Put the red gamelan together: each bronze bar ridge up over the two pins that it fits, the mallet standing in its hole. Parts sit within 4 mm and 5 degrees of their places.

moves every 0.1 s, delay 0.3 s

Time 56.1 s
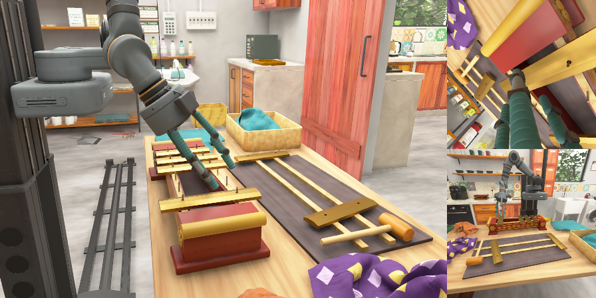C519 R494575423555583501422553466061e446461448

R553507512504496500500
R553509512504497500510
R552512512504497500500
R552514512504496500500
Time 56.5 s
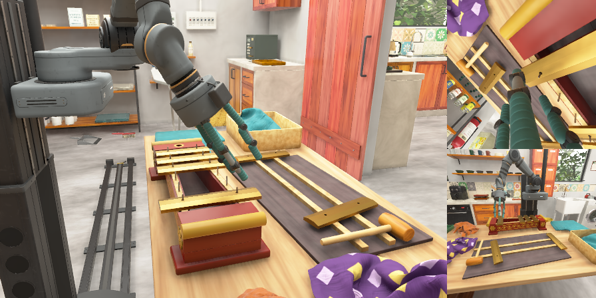C519 R514573427553584509422553465061e460463448

R552517512503496500500
R551519511503497500500
R550521511504497500500
R549522511504497499500
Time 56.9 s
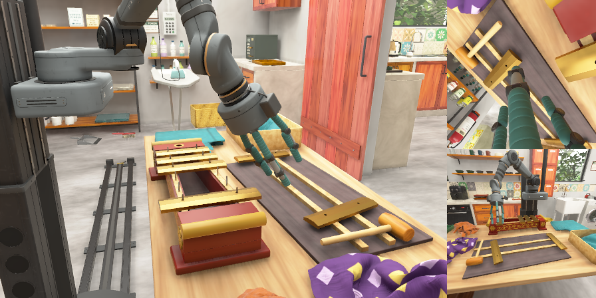C519 R536579432551584517424554464071e475472446

R546522510503497499500
R542519510503498499500
R532514508502498499500
R521510504501499499500
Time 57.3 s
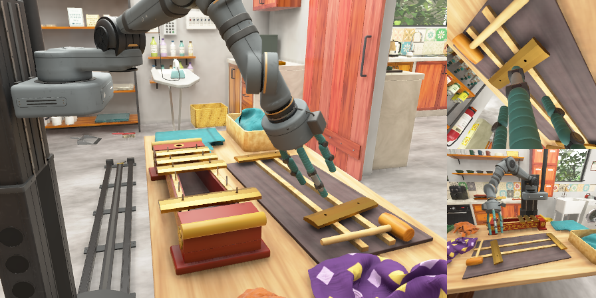C519 R557588436549584525425555463071e488488444

R511505501
hold
hold
hold
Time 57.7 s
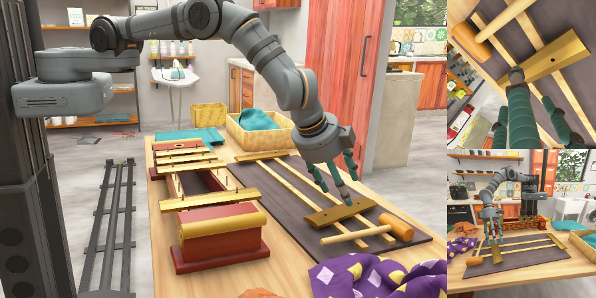C519 R569594439548583528425555463071e493499444

R502505500
R504511500501500500500
R506517501
R506520500
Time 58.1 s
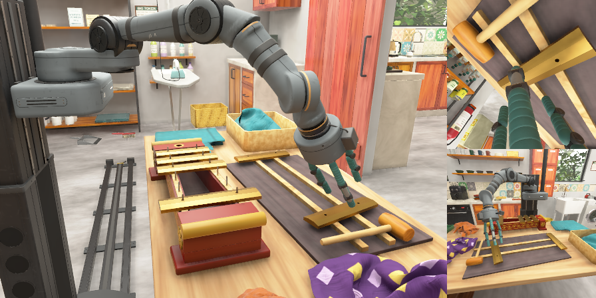C519 R570594439548583528426556463071e493499444

R504518501
R501514500500500500472
R500508500
R500503499
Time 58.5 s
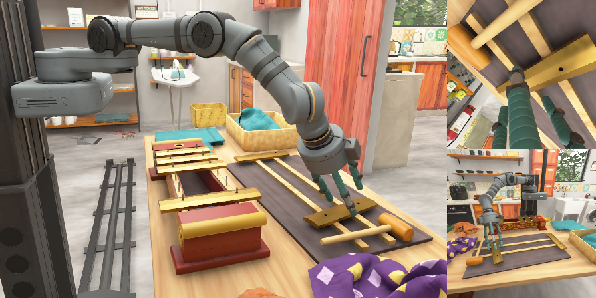C519 R572601439548583529426556464071e494509443

R500501500
hold
hold
hold
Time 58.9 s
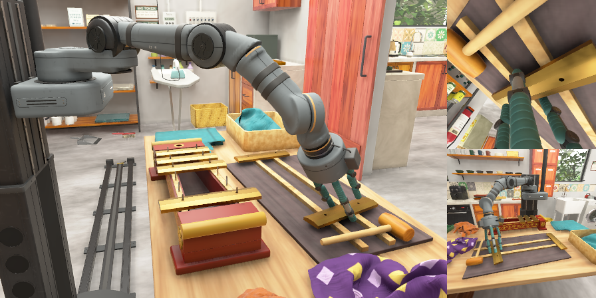C519 R572604439548583529426556464057e494512443

hold
R500499500
R500493500
R500483500
